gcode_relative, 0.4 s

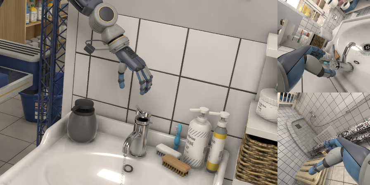R 627 74 1166, 0 0 -100, 100 0 0, 81, tips 13 -10 103, 18 89 104, 3 90 105, -11 90 102. L 231 716 1089, -10 12 -99, -25 -96 -9, 59, tips 13 -4 104, 18 -75 106, 3 -75 105, -10 -76 102. Camera 1234 1017 1487, -90 -25 -37, -32 94 13

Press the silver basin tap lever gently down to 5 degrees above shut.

T2 G91 G1 X-2.0 Y3.6 Z-1.9 A0.3 B0.1 C0.9 S59.2
